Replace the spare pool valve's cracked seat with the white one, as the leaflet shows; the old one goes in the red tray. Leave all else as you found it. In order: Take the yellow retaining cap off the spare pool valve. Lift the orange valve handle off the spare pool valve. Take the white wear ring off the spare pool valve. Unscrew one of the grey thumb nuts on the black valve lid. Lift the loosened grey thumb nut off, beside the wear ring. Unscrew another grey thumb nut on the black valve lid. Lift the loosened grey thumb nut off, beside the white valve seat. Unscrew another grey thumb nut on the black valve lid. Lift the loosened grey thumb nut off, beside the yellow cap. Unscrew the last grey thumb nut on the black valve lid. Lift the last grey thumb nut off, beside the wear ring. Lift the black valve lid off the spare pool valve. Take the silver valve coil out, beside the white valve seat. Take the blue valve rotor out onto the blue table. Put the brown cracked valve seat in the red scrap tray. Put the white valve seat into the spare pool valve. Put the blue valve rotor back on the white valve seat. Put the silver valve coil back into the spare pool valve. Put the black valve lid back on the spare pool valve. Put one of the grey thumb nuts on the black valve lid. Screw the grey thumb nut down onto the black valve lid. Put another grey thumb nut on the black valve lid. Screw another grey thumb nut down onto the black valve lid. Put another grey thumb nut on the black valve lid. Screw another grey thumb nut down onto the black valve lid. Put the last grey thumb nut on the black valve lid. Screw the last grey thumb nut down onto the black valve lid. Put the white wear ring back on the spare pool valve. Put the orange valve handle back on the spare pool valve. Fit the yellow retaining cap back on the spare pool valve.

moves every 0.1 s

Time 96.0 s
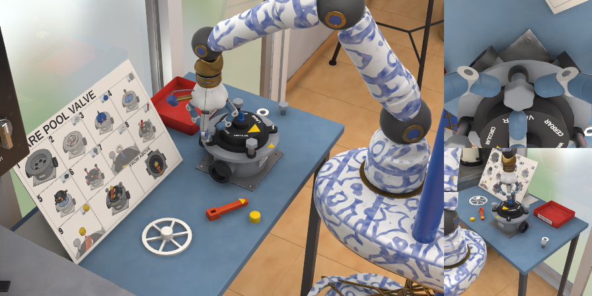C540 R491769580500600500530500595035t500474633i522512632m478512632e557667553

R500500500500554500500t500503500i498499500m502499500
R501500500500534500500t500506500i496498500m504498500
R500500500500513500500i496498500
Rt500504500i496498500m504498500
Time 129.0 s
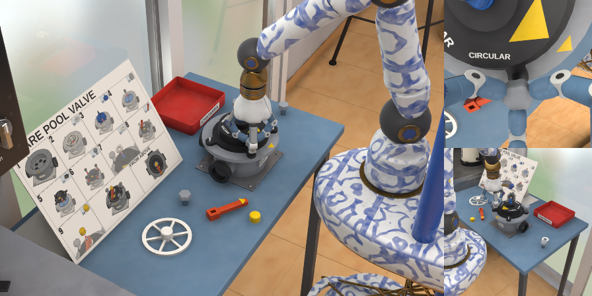C540 R517769569500600500588500453023t500480632i517510632m483509632e580657557

Ri501500500m499500500
R501499500500505500500t500498500i501500500m499501500
R501499500500525500500t500498500i502501500m499501500
R500500500500547500500t500497499i502501499m498501499
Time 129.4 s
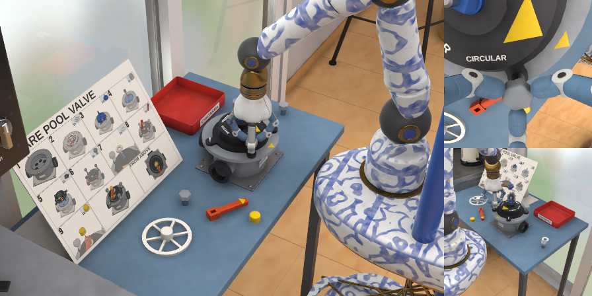C540 R517769569500600500579500439028t500478632i519511633m481510633e581657557

R500500500500557500500t500497500i503502500m497501499
R500500500500559500500t500498500i502501500
R500500500500558500500m498501500
R500500500500558500500t500500501m499501501
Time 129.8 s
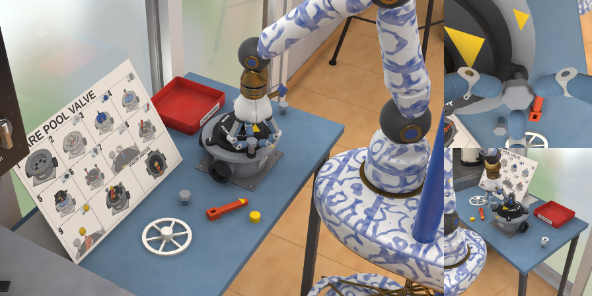C540 R517769569500600500505500400033t500475632i521512632m478511632e580657556

R500500500500558500500
R500499500500559500500
R500500500500559500500m500501500
R500500500500559500500
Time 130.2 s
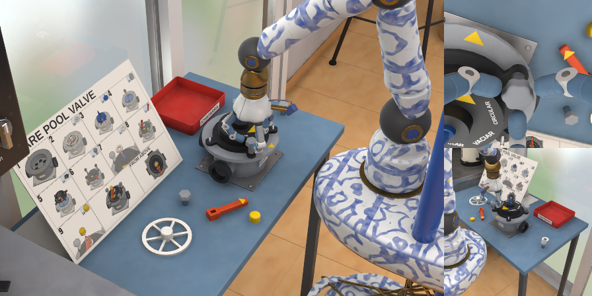C540 R517769569500600500425500434034t500475633i521512632m478512633e580657555

R500500500500558500500t500499500
R500499500500558500500e498500494
R500499500500558500500
R500500500500557500500
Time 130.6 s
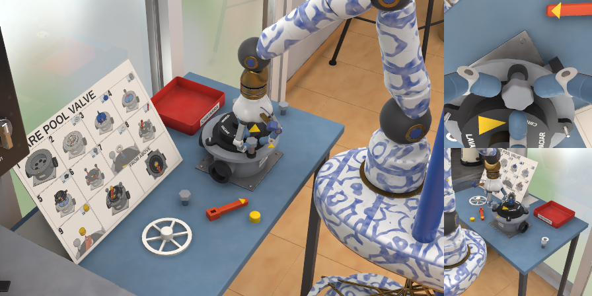C540 R517769569500600500401500515034t500474633i521512632m478513633e580657553

R500500500500558500500
R500500500500559500500
R500500500500558500500
R500500500500558500500
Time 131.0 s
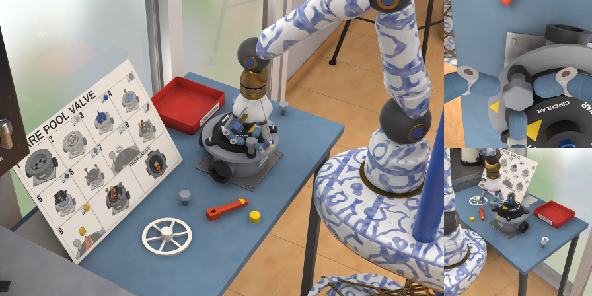C540 R517769569500600500449500586035t500474633i521512632m478513633e579657552

R500499500500558500500
R501499500500558500500
R501500500500559500500
R500500500501555500500t500503500i498499500m502498500
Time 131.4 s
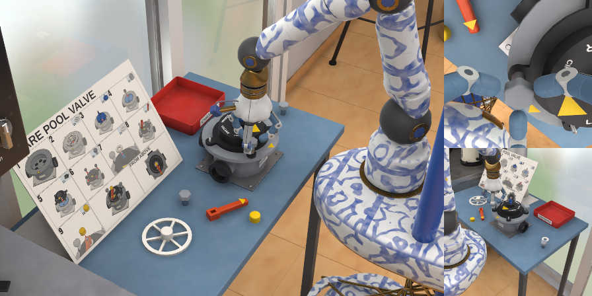C540 R517769569500600500535500594035t500474633i521512632m478513633e579657551

R500500500501534500500t500506500i496498500m504497500
R500500500500513500500i496498500e500501496
Rt500504500i496498500m504498500
R500500500500496500500t500498500i500500499m504498500
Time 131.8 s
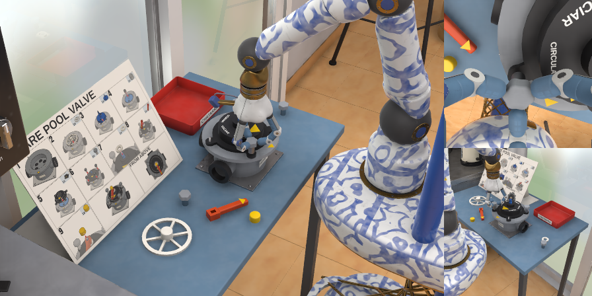C540 R517769569500600500562500579026t500479633i518511633m482510633e579658549

R500500500500475500500t500499499i499499499m501500499
R500500500500453500500t500503498i495497497m504498497
R499499500500443500500t500506497i491495495m508496495
R500499500500441500500t500508496i489493493m511494493
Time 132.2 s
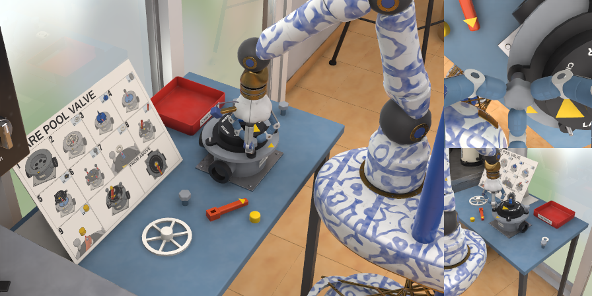C540 R517769569500600500508500600024t500480632i517511632m483509632e579657551

R500499500500441500500m511495493
R500499500499441500500t500506496
R500499500499441500500
R500499500500441500500
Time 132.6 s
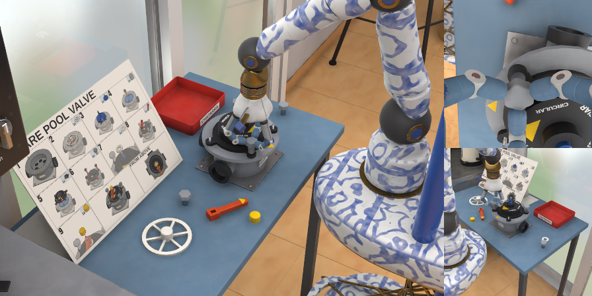C540 R517769569500600500428500569023t500480632i517511632m483509632e580657553

R500499500500441500500
R500498500500441500500
R500498499500442500500
R500499499500441500500
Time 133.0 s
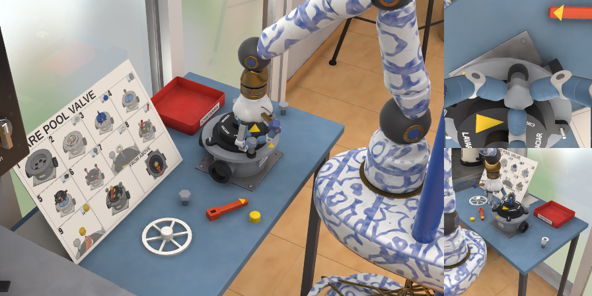C540 R517769569500600500401500488023t500480632i517511632m483509632e580657555

R500499500500440500500
R501498500500441500500
R501498500500442500500
R501498500500441500500
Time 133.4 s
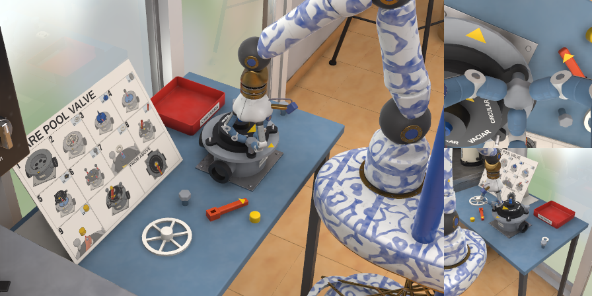C540 R517769569500600500448500415023t500480632i517510632m483509632e581657556

R501498500500441500500
R501498500501441500500
R500498500501441500500e500500498
R500500500500441500500
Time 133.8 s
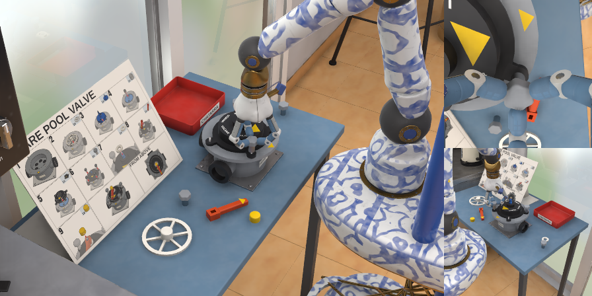C540 R517769569500600500533500406023t500480632i517510632m483509632e581657556

R500500500500441500500
R501499501500445500500
R500498500500466500500
R500498500500488500500
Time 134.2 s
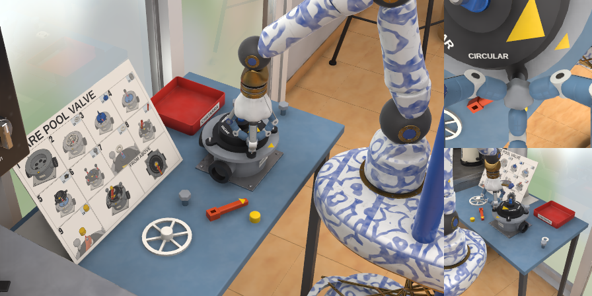C540 R517768569500600500588500452023t500480631i517510632m484509632e581657557

R500498500500498500500t500505498i491495495m508496496
R500499500t500504498i492496496m506497497
hold
hold
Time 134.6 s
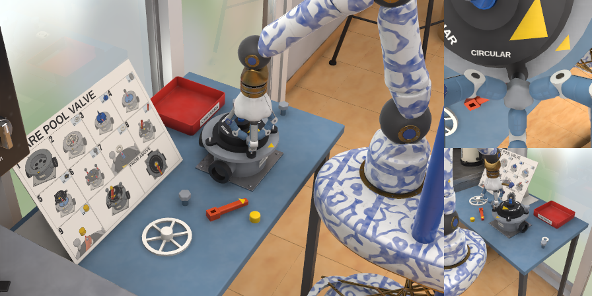C540 R517768569500600500589500454023t500480632i517510632m483509632e581657557

hold
R500494500
R500488500
R500485500500501500500
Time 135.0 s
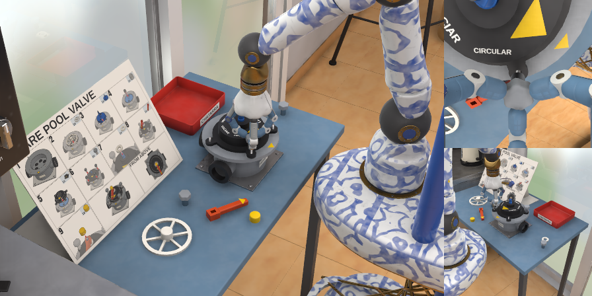C540 R517765569500600500589500454023t500480632i517510632m483509632e583656557

R500488498500503500500
R499495491500510500500
R498502484500520500500
R498508478500532499500i492496495m507497496
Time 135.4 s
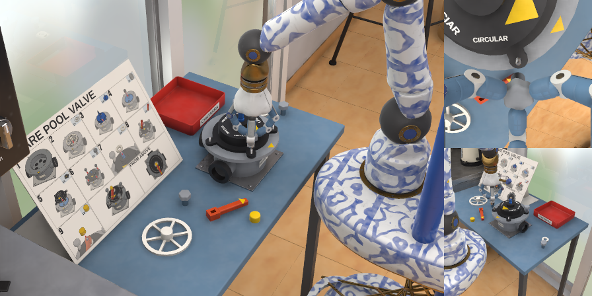C540 R516763565500600500580500440023t500480632i517510632m483509632e585656556

R498511475500543500500t500505497i491495494m508496495
R497512474500549500500t500506497i490495494m509496495
R497513474500552500500i489495493m510496494
R497514474500553500500
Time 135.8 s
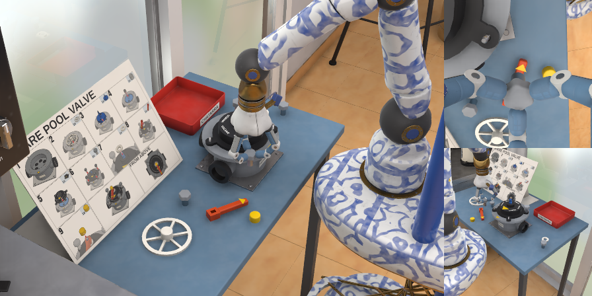C540 R515768554500600501522500402023t500480632i517510632m483509632e581657553

R498515474500553501500
R498515475499553501500
R497516476499554500500e487505485
R497516476499553500500
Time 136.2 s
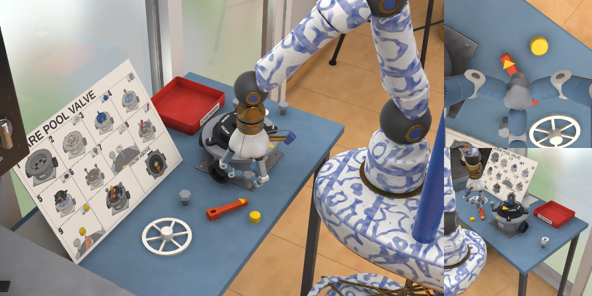C540 R515775543500600500445500416023t500480632i517510632m483509632e575659548

R497517476500554500500
R498518477500554501500
R498518478500552501500
R498520480500546500500
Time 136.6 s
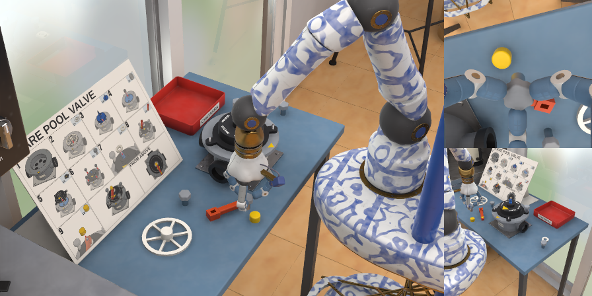C540 R514783533500600500402500482023t500480632i517510632m483509632e570662540

R498522482499540500500
R499521488499527501500
R500517494500515501500t500505498i491496495m507496496
R500513497t500502500i497498499m503499499
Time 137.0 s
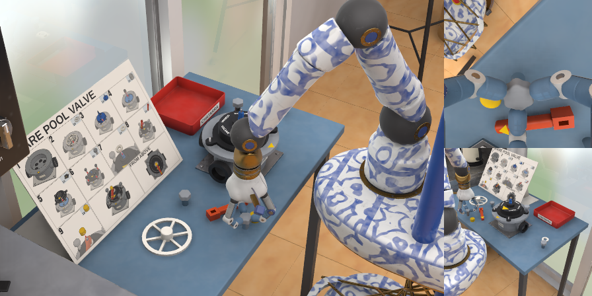C540 R513792527500600500403500525023t500480632i517510632m483509632e564666533

R500509499t500499500i501500500m500501500
R500504500500500500500i501501500m499501500
Rt500498499i501501499m498501499
Rt500497500i502501500m498501500
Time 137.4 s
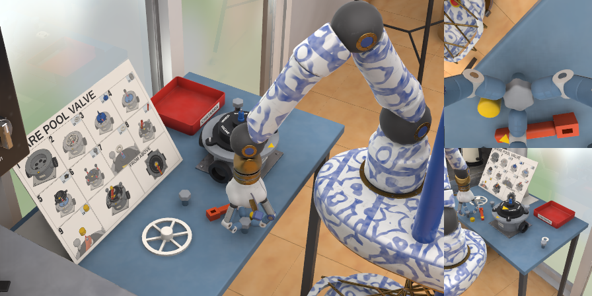C540 R513795527500600500403500526027t500478632i519511632m482510632e562667532

Rt500494500i505503500m495503500
Ri505502500
hold
hold
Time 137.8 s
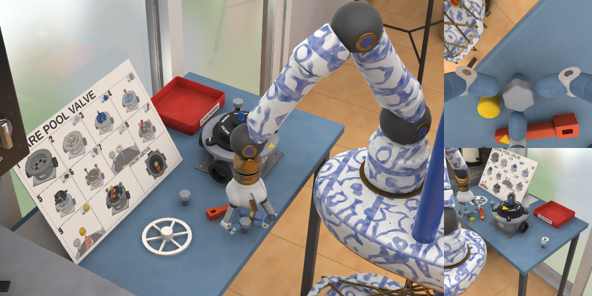C540 R513795527500600500403500526038t500473632i524514632m477513632e562667532

Rt500500501
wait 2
R500492500
R500482501500501500500
R501472504500505500500e519489505
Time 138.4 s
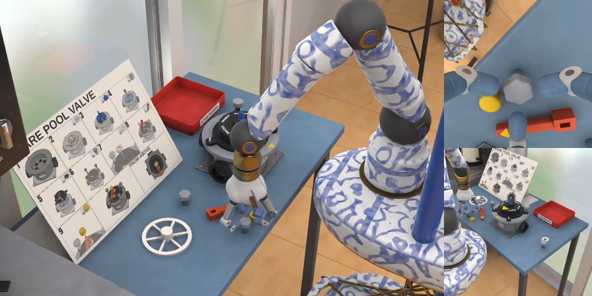C540 R513791527500600500404500526038t500473633i524514632m477513632e565666534

R500466508500511500500
R500464516500522500500
R499464525500533500500
R498467533500541500500
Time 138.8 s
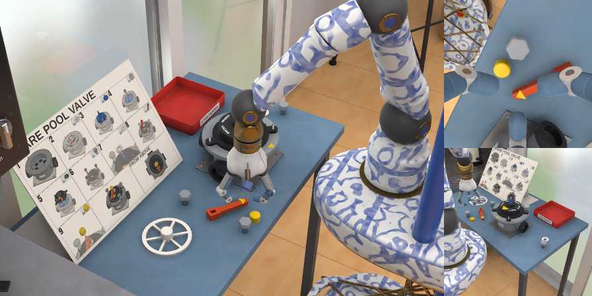C540 R513776534499600500417500556038t500473633i524514632m477513632e575660539

R498470539500547499500
R498473545500550499500
R498476547500550500500
R498480547501550500500
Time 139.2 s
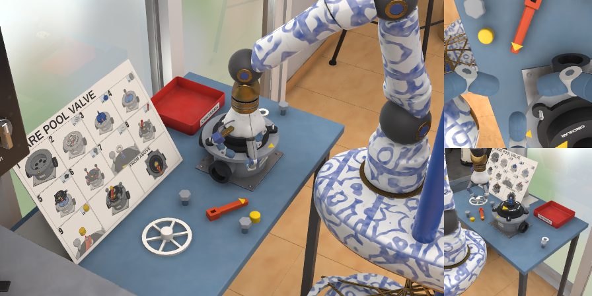C540 R512764552500600499475501597038t500473633i524514632m477513632e580657546

R498482549501551499500
R498485550501551499500e494502501
R498488550501550500500e489503498
R498490551501550500500e483505497
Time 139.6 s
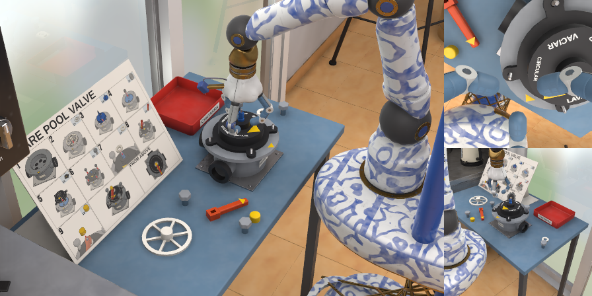C540 R510757574500600499550501586038t500473633i524514632m477513632e578658548

R498493551501550500500
R497496551501550500500
R497499551501550500500
R498504546501546500500
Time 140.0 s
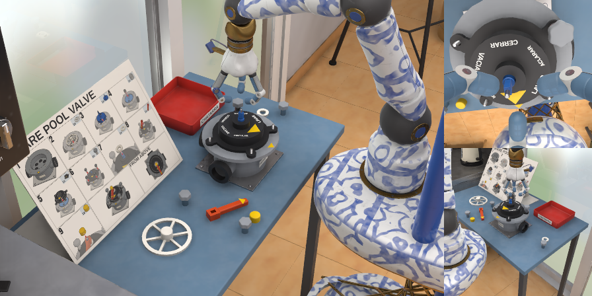C540 R509755597500600499596500528038t500473633i524514632m477513632e566663547

R498509539501540500500
R499514528501530500500
R499517517501520500500
R500521508501510501500
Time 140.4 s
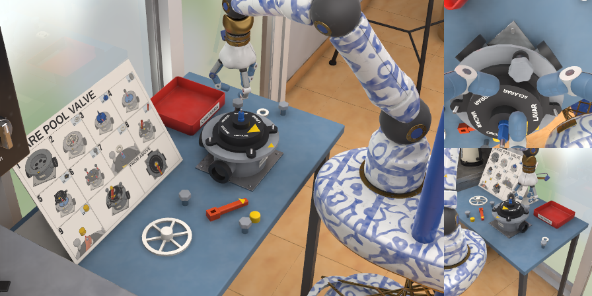C540 R508761610501600500598499480038t500473633i524514632m477513632e554669549

R500524502
R500521500
R500514500
R501507500500500500500
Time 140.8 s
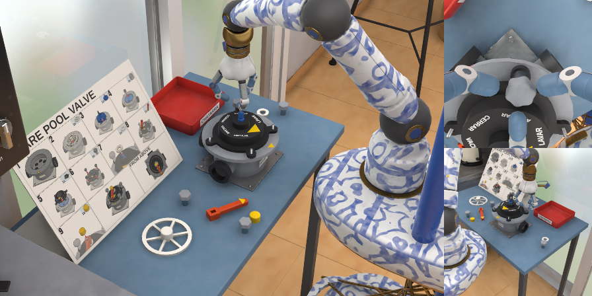C540 R508769610500600500598500478038t500473633i524514632m477513632e550672550

hold
hold
hold
R500500500500499500500t500505500i496498501m504498501
R501500500
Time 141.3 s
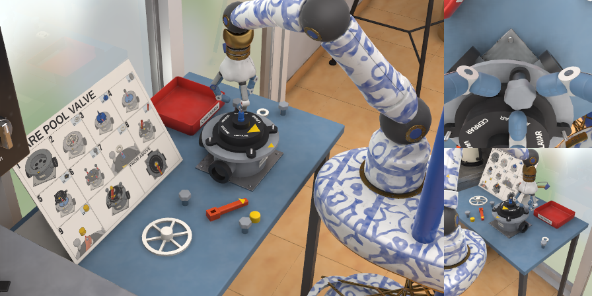C540 R508770610500600500598500479034t500475633i522513633m478512633e550672550

Rt500505500i496498500m504498500
R501500500500501500500t500503500i495497500m505497500
Rt500503500i495497500m505497500
Rt500503500i495497500m502499500
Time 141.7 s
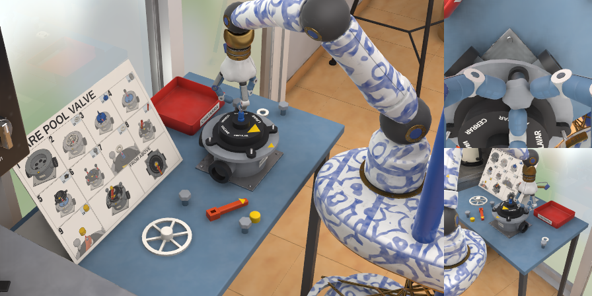C540 R509770610500600500598500478025t500479633i518510633m482510633e550672550

Rt500500499i498499498m502499498
R500500500500496500500t500502497i494497495m506497495
R500500500500476500500t500504496i492495494m509495494
R500499500500454500500
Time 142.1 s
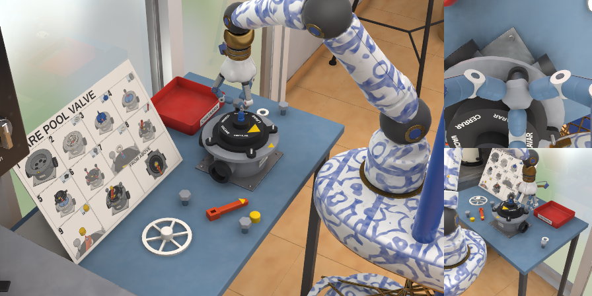C540 R509770610500600500600500503023t500480631i517510632m483509632e551671551

R500499500500444500500t500504498
R500499500500443500500t500505498i492495495m510496495
R499499500500443500500t500506497i490494494m510495494e509495511
R500499500500442500500m511495494
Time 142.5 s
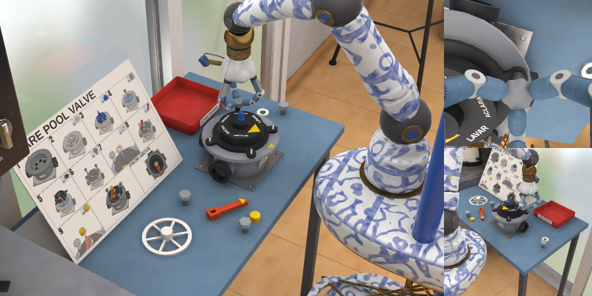C540 R509770610500600500563500578023t500480632i517510632m483509632e556668557

R500499500500443500500
R500499500500443500500
R500500500500442500500
R500500500500442500500
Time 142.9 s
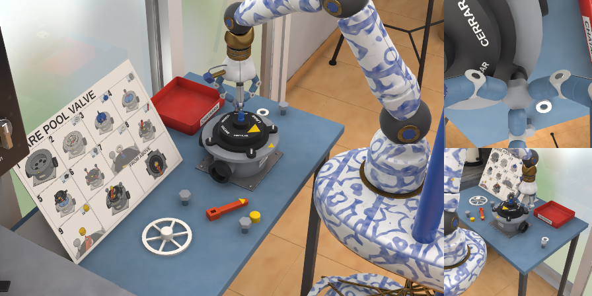C540 R509770610500600500481500598023t500480632i517510632m483509632e560666562

R500500500500443499500
R500500500500442499500
R500500500499443500500
R500500500499443500500
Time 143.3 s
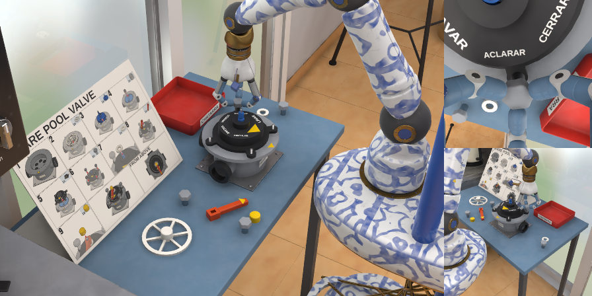C540 R509770610500600500413500549023t500480632i517509632m483509632e563665567

R500500500500443500500
R500500500500443500500e503499505
R500500500500442500500
R500500500500443499500
